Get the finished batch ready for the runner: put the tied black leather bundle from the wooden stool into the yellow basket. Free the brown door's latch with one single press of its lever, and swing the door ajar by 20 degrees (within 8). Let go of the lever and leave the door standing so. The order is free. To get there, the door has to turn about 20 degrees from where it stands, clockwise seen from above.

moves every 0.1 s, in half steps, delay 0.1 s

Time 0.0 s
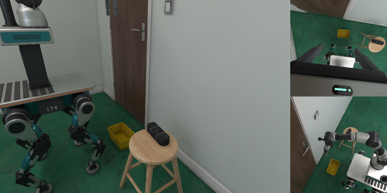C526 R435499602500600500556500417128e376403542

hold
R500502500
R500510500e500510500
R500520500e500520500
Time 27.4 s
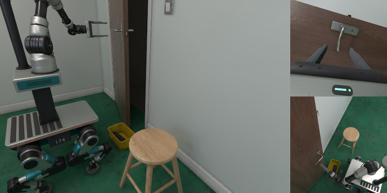C526 R418527637595500531503599490090e341465553

hold
hold
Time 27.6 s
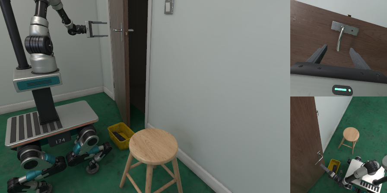C526 R418527637595500531503599490090e340465553

hold
hold
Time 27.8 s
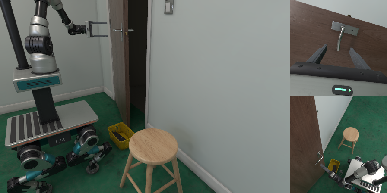C526 R418527637595500531503599490090e341465553

hold
hold
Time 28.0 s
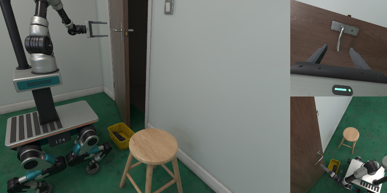C526 R418527637595500531503599490090e341465553

hold
hold
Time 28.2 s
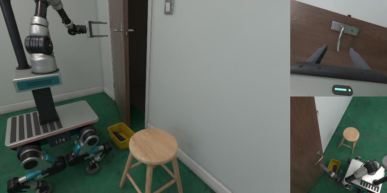C526 R418527637595500531503599490090e341465553

done
